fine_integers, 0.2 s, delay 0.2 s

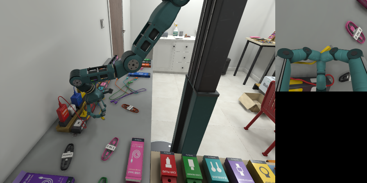R 420 146 54, -31 34 -89, 26 93 27, 1, tips 0 -9 137, 6 3 135, -9 5 137. Base. Camera 210 721 580, 3 -85 -53, -100 -4 1
42005,14586,5392,-2996,-27315,-4480,82,0,-927,13694,568,328,13464,-891,515,13698,0,0,0

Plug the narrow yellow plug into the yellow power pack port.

48123,11445,11872,2773,-30207,-3372,0,0,175,12889,-494,-329,12608,462,-287,12547,-24,0,4
